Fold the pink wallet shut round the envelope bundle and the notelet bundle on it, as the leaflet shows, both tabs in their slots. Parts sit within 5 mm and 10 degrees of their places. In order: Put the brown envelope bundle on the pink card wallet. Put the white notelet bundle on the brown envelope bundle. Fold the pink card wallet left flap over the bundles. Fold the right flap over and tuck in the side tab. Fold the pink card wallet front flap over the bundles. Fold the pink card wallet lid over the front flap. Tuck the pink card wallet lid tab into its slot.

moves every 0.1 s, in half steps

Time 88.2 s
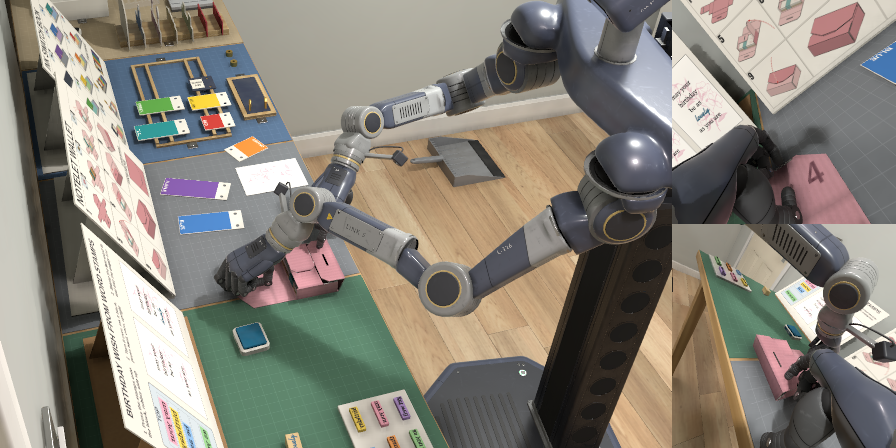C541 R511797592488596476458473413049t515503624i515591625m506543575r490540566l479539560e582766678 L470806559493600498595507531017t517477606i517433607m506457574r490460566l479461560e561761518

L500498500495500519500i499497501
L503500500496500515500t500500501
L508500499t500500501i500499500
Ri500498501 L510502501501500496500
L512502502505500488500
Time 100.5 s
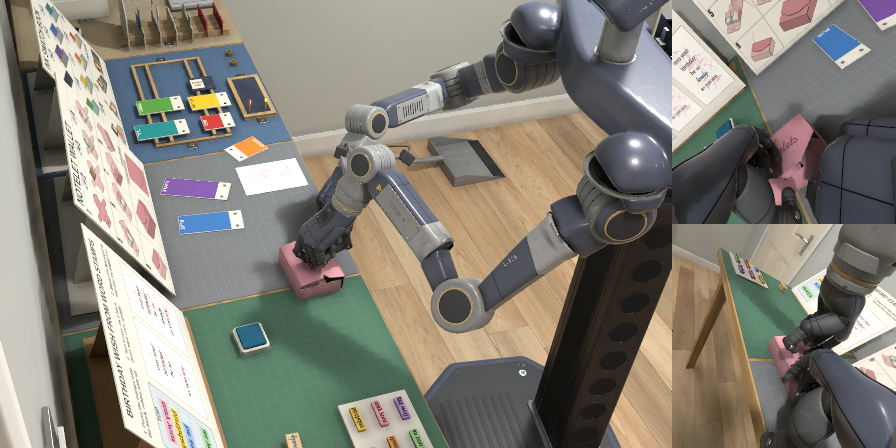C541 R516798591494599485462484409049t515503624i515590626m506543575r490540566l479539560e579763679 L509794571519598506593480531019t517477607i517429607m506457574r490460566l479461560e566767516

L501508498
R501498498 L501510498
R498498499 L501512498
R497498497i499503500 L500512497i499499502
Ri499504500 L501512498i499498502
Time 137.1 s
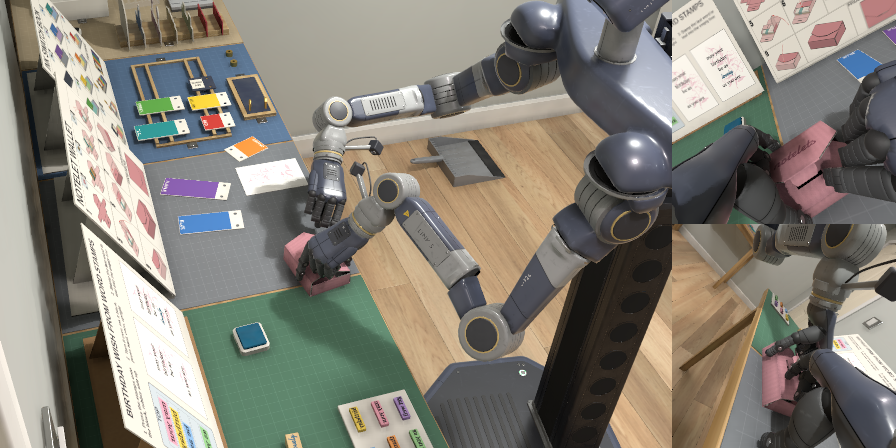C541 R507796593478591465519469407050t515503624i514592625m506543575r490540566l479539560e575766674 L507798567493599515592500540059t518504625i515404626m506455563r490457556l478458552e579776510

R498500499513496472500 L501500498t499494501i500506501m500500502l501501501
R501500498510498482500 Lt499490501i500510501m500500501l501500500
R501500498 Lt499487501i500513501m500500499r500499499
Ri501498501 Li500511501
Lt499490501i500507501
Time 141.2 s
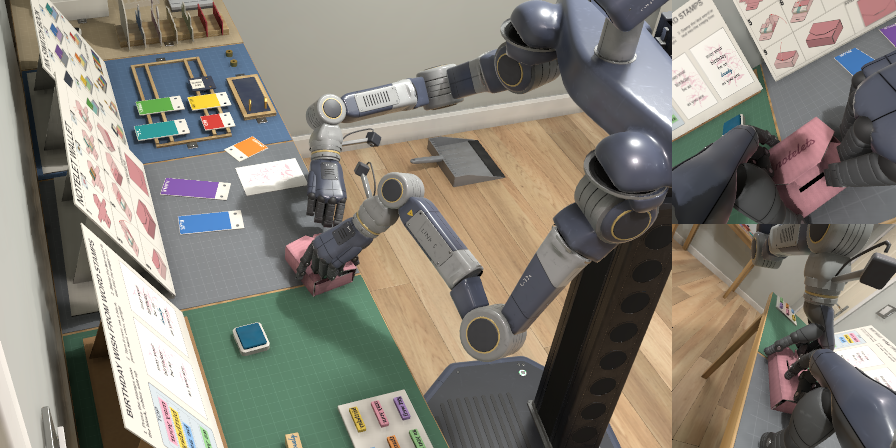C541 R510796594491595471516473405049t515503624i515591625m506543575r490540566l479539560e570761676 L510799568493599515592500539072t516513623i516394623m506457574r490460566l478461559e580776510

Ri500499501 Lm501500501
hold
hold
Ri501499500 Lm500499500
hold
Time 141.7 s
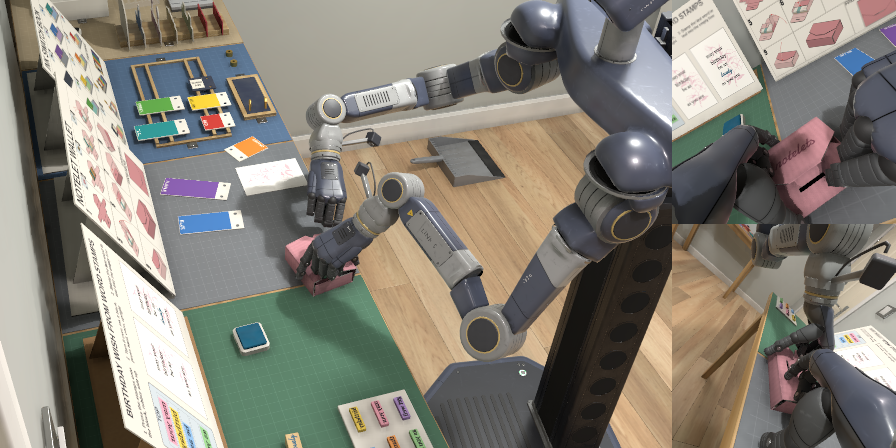C541 R510796594491595471516473405049t515503624i515591626m506543575r490540566l479539560e570761676 L509799568493599515592500539072t516513623i516394623m507457575r490460566l478461559e580776510

hold
hold
hold
Lt499499500m499500501
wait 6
Lm501500500
hold
hold
hold
Ri500498500 Lt501500500
hold
Lm499500500
hold
hold
hold
hold
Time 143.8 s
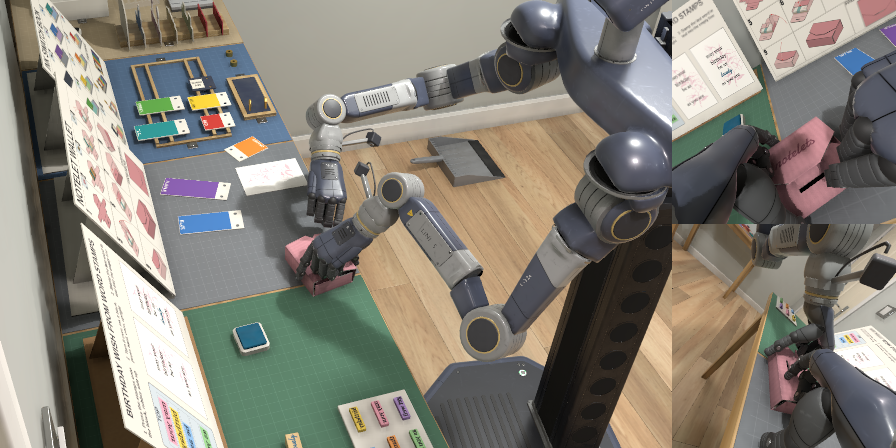C541 R510796594491595471516473405049t515503624i515591625m506543575r490540566l479539560e570762676 L509799568493599515592500539072t516512623i516394623m506456574r490460566l478461559e580776510

Ri500498501
hold
Lm501501499
hold
hold
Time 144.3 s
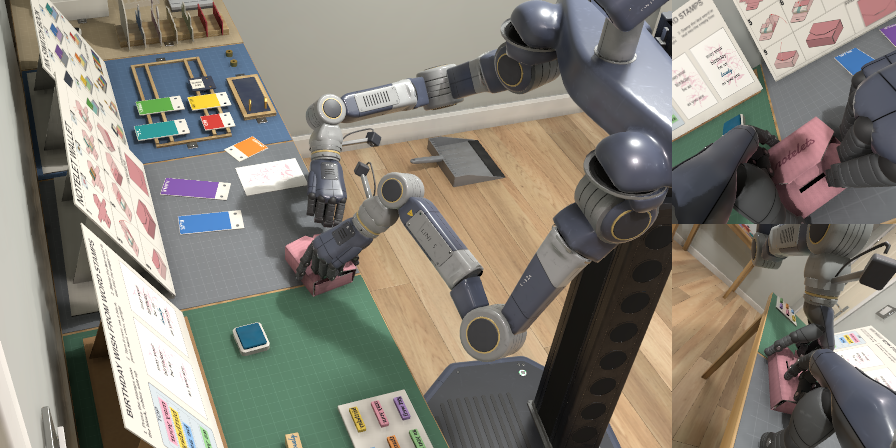C541 R510796594491595471516473405049t515503624i515590626m506543575r490540566l479539560e570762676 L509799568493599515592500539072t516512623i516394623m507457573r490460566l478461559e580776510

hold
Ri500499500 Lm500500501
hold
R500502497 Lm500499501
R497500497
R497500497 L501500498
Ri500499499 L501502498
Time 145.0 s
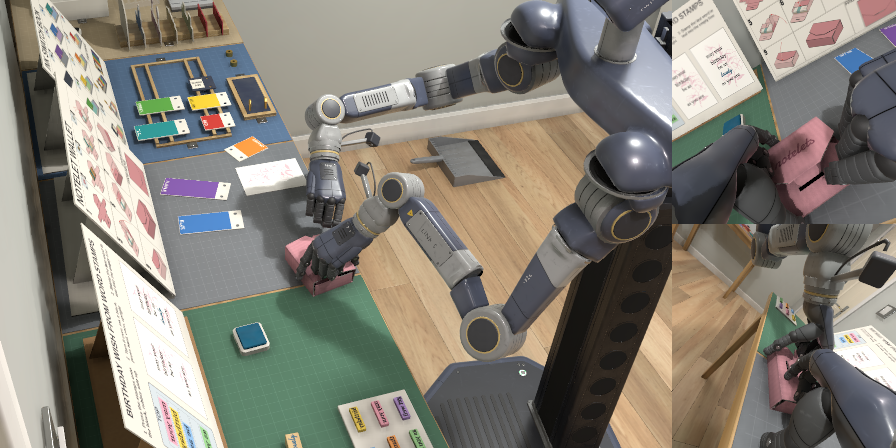C541 R510796594491595471516473405049t515503624i515591626m506543575r490540566l479539560e570761675 L509799568493599515592500539072t516512623i516394623m507457574r490460566l478461559e580776510

R498500499 L501504498m499500501
L501506498
R500500497 L501506498t499500500
R500500497
Ri500499501
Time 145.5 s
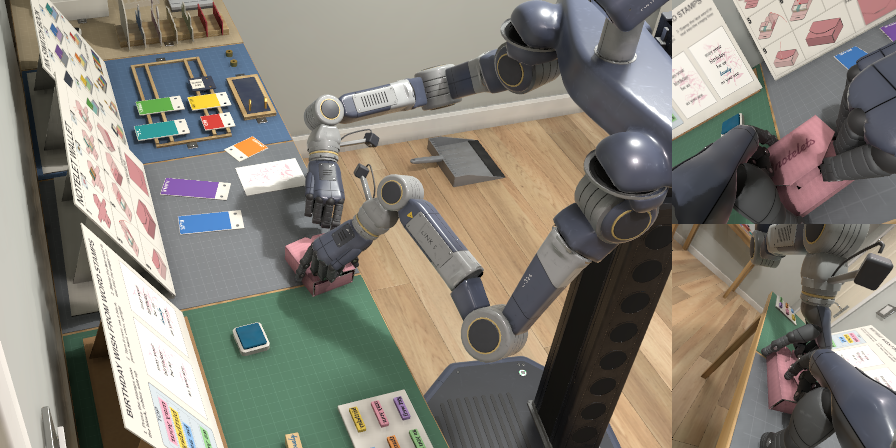C541 R509797594491595471516473405049t515503624i515591625m506543575r490540566l479539560e569761675 L509800568493599515592500539072t515512623i516394623m506457574r490460566l478461559e580777510

Li500501500
hold
Li499501500
Li499502501
Li500504501m501499501
Li500506502
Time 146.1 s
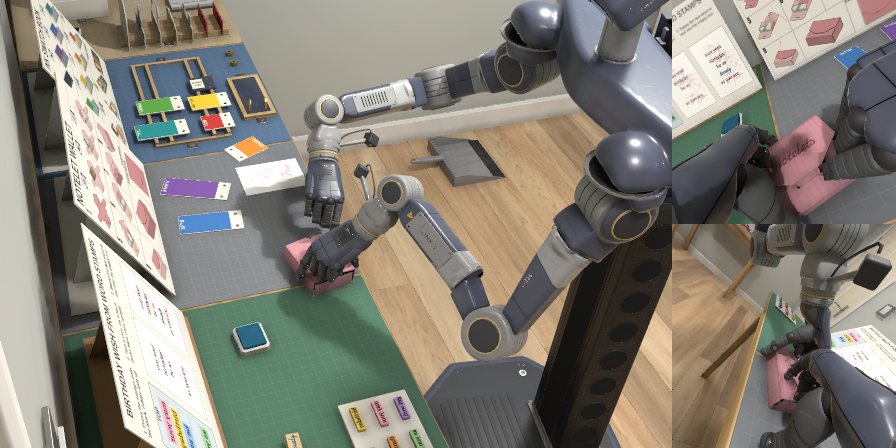C541 R509796594491595471516473405049t515503624i515591626m506543575r490540566l479539560e569761675 L509800568493599515592500539071t515512623i515395623m506456574r490460566l478461559e580777510

Li500507502
Li500507502
Li500507502
hold
Li501506501m499500500
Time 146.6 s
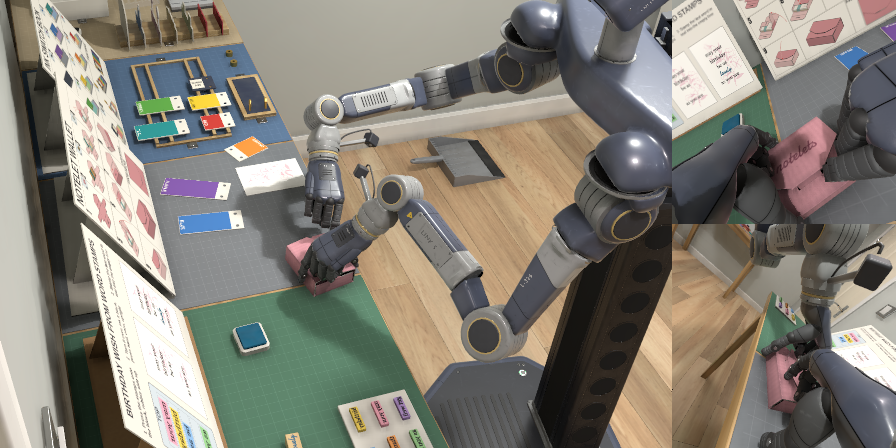C541 R509796594491595471516473405049t515503624i515590626m506543575r490540566l479539560e569761675 L509800568493599515592500540069t515512623i515401625m507456575r490460566l478461559e580777510

Li501506501m499501499
R498500499 L504502501m500501499
R497500497
R497498497 L503504500i501505501
R497498497 L503506500
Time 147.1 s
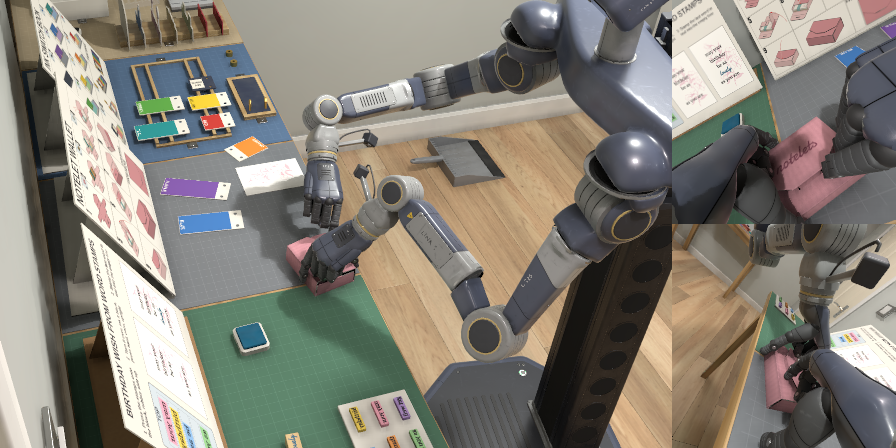C541 R508796594491595471516473405049t515503624i515590626m506543575r490540566l479539560e568761675 L509800568493599515592500540067t515513623i515404626m506457574r490460566l478461559e580777510

L503508500
R500500497 L503510500
Ri499500499 Lm500500501
Lm500500502
Ri499501499 Lt500498501
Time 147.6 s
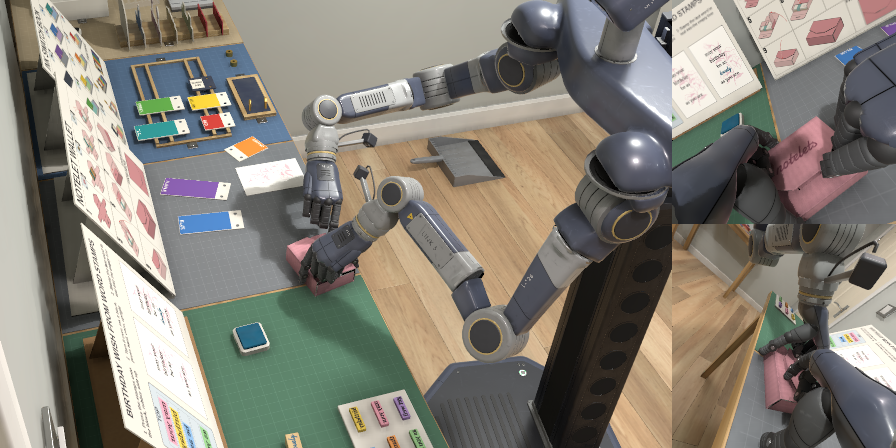C541 R508796593491595471516473405048t515503624i516590625m506543575r490540566l479539560e568761675 L509800568493599515592501540068t515513622i516404626m506457573r490460566l478461559e581777510

Lm499499502
hold
R498498499500500500500i498501500 Lt500496501i500505501
Lt500495501m500500503
Ri498502501
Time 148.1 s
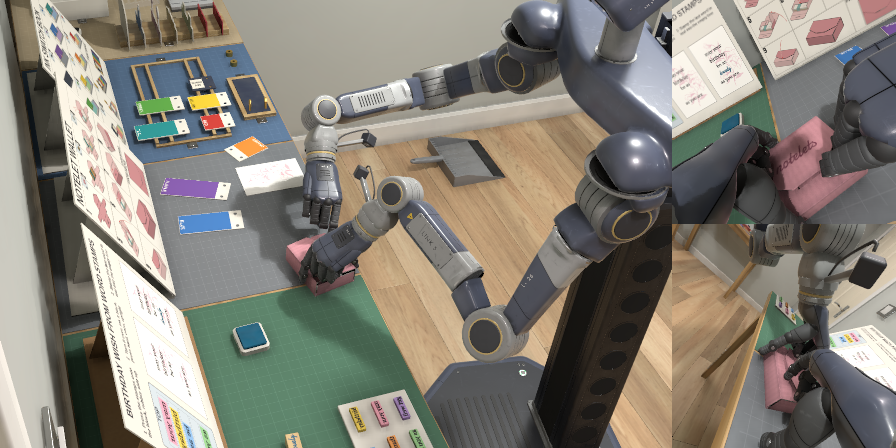C541 R508796593491595471517473405049t515503624i516590625m506543575r490540566l479539560e568761674 L509800568493599515592501540067t515512623i516404626m506456573r490460566l478461559e581777510

hold
Ri498502500
R501500498 Lt500498500
Ri498503499
L504508501t500497500
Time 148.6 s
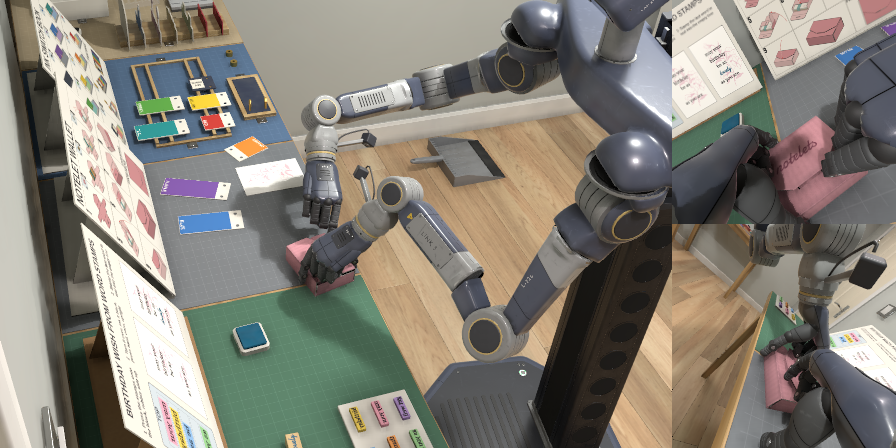C541 R508797593491595471517473405049t515503624i515590626m506543575r490540566l479539560e568761675 L509800568493599515592501540064t516510623i516404626m506457574r490460566l478461559e581777510

hold
Lt500498501m501499503
R503492497
R505484497500500497500 L504504501
R499482486504498493500i499503499 Lt500499500
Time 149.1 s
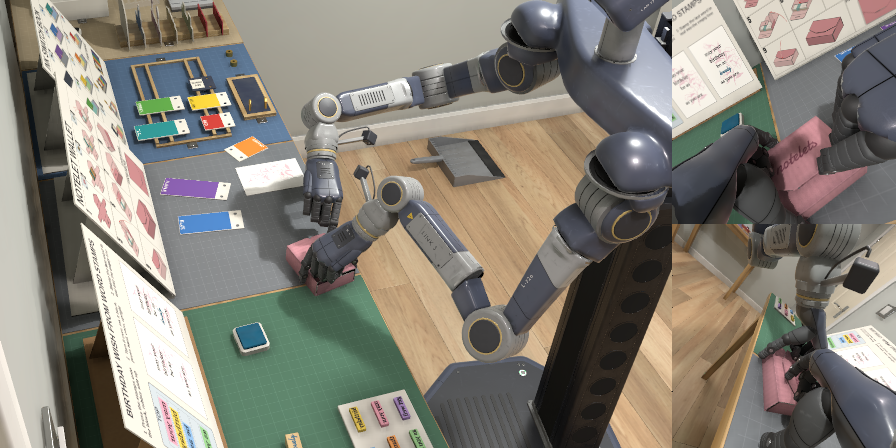C541 R508795593493596472516473405050t515503624i514592625m506543575r490540566l479539560e567760675 L509800568493599515592501540064t516509623i515403626m507457575r490460566l478461559e581777510

R487486471506496487500i500501500
R486496470507496485500i501499500
R491504482506498487500 Lt499499500m499499501
R498508493505498491500i501498500
R501512498 Lt499499500
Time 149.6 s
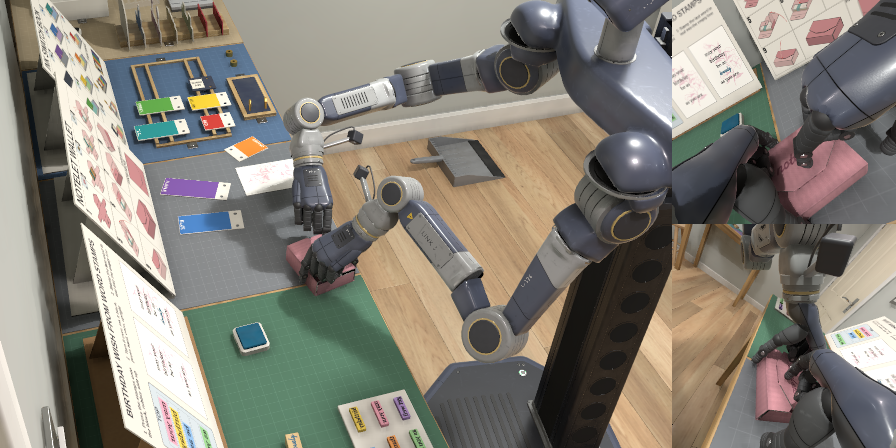C541 R506795588505597477517477404049t515503624i515591625m506543575r490540566l479539560e557756670 L509801568493599515592501540063t516508623i516404626m506456575r490460566l478461559e581777510

R503512500
hold
Lm499500500
Lm500501500
Lt500499500
hold
Ri500498501 Lm500500499
Ri501498501
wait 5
Lm501500500
Ri500498501 L503500500
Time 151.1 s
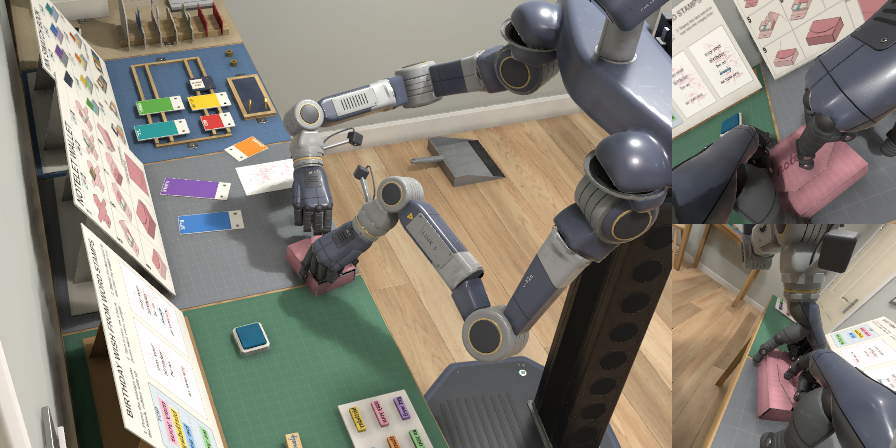C541 R506796588505597476516476404049t515503624i515591625m506543575r490540566l479539560e557757670 L509801568493599515592501540063t516508623i516404626m506456574r490460566l478461559e581777510

L501488498
Ri500497500 L498472496t499499500
L495452493
R503502497 L499444486500500500500m499500500
R503494500 L509452476496500499500
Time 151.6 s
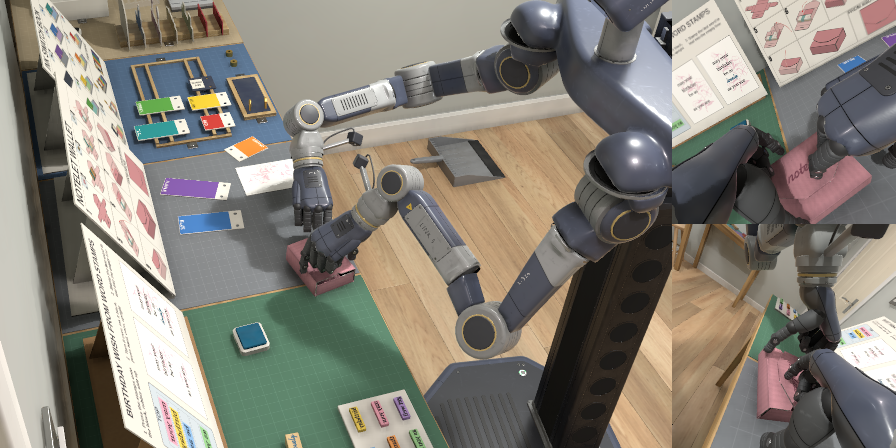C541 R506796588505597476516476404049t515503624i515591625m506543575r490540566l479539560e557757670 L509793567493599515592500539060t515508623i516408626m507456574r490460566l478461559e577775510

R503482500e492486506 L520464467493500496500t500503501i499490499
R502466501e490480509 L525468458491500495500t500504501i499487498e494492479
R499456504i500501500e491480508 L531468450488500495500t500504500i499489498
R494458516i500502500e494482508 L532472446488500495500i500495499
R491464529e497482510 L532478443491500495500
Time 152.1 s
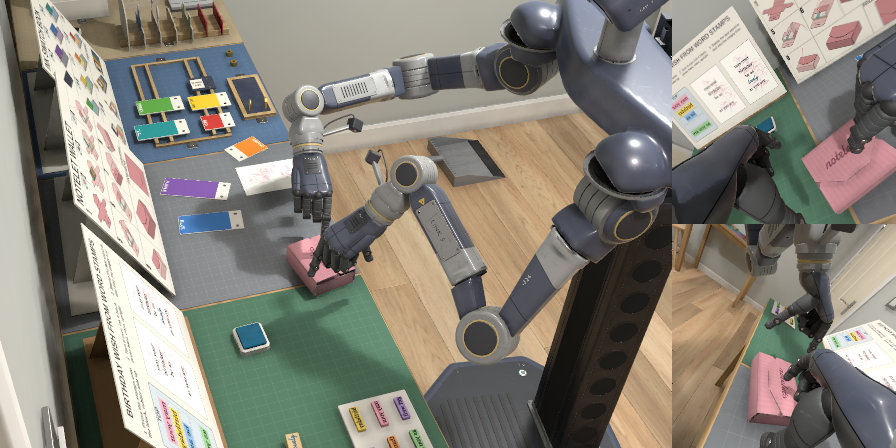C541 R505787590504597477517477404048t515503624i515589626m506543575r490540566l479539560e556752672 L515783554497600506592501540071t515512623i515395624m506456574r490460566l478461559e577773505

R485464540e497478513 L533486442491500495500
R484464547e498478514 L530488445493500496500
R484468554e500480516 L524490452494500498500
R484474554e500482513 L519494464494500498500
R486482545e499484510 L511496483
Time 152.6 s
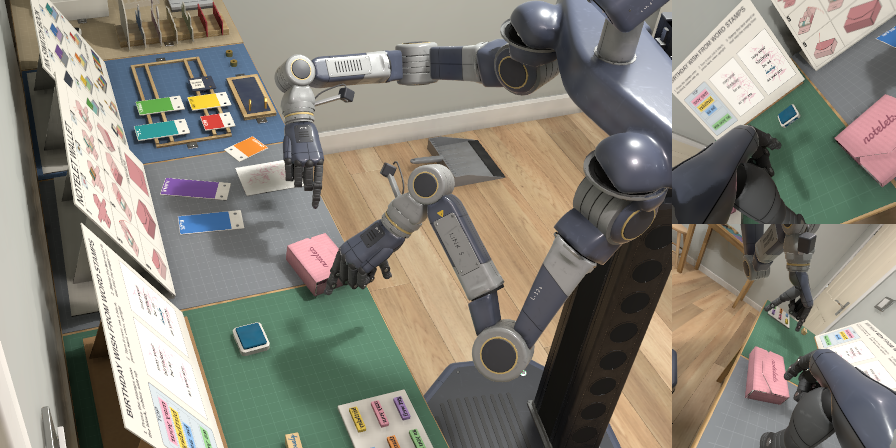C541 R501779602504597477517477404049t515503624i515590626m506543575r490540566l479539560e556747676 L522780541499600501592500539071t515512623i515396624m506456574r490460566l478461559e583775498

R490488534 L504498495
R496494517
hold
hold
hold
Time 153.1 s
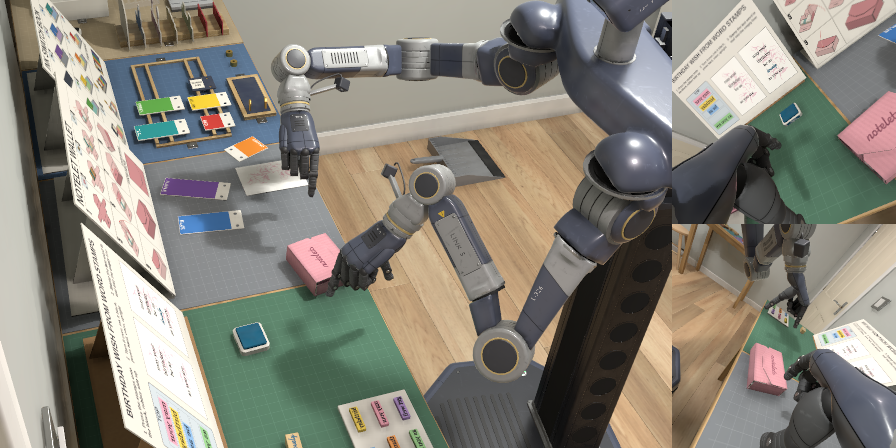C541 R499777608504597477517477404049t515503624i515590626m506543575r490540566l479539560e556745677 L523780540500600499592500539071t515512623i515396624m506456574r490460566l478461559e583775498

hold
hold
hold
hold
hold
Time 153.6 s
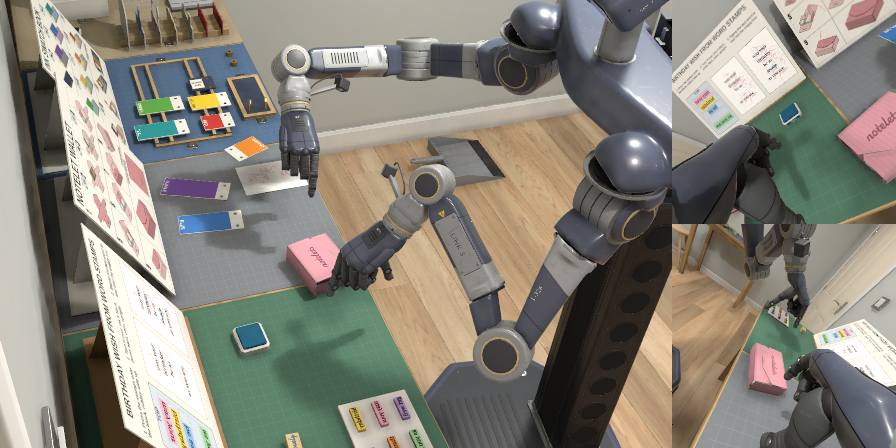C541 R499777608504597477517477404049t515503624i515590626m506543575r490540566l479539560e556745677 L523780540500600499592500539071t515512623i515396624m506456574r490460566l478461559e582775498

hold
hold
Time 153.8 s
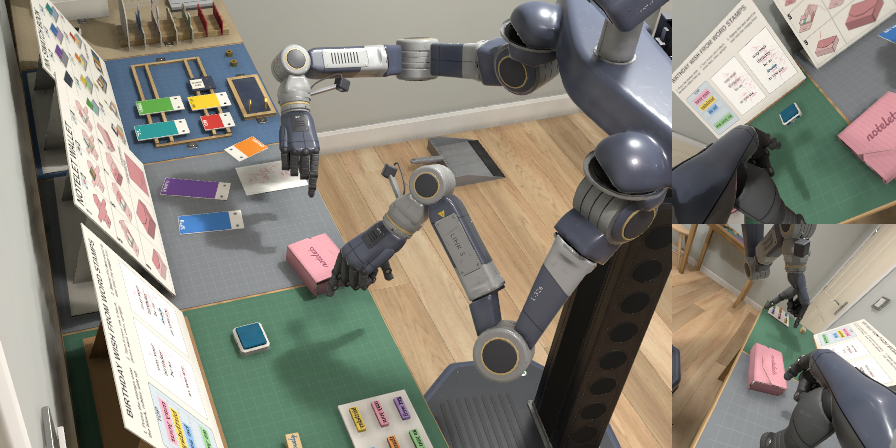C541 R499777608504597477517477404049t515503624i515590626m506543575r490540566l479539560e556745677 L523780540500600499592500539071t515512623i515396624m506456574r490460566l478461559e582775498

hold
hold
hold
hold
hold
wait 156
done
